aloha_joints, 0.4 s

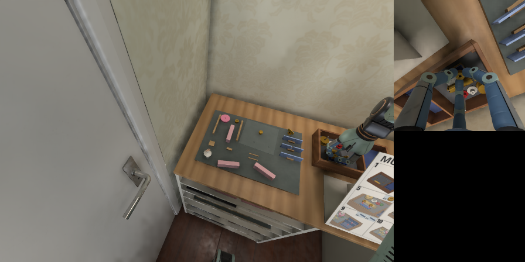R joints 16 41 84 3 48 -44, 539 -158 66, -1 0 -100, 90 44 0, 13, tips 0 -13 146, 12 8 146, -14 8 147. Torso joints 279. Base. Camera 40 236 699, 54 20 -82, 36 -93 0
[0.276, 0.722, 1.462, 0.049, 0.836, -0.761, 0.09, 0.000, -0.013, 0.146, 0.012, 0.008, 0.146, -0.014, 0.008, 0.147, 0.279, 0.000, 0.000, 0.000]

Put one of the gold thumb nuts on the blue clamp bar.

[0.276, 0.726, 1.464, 0.049, 0.829, -0.761, 0.00, 0.000, -0.006, 0.144, 0.003, 0.003, 0.142, -0.005, 0.004, 0.143, 0.279, 0.000, 0.000, 0.000]
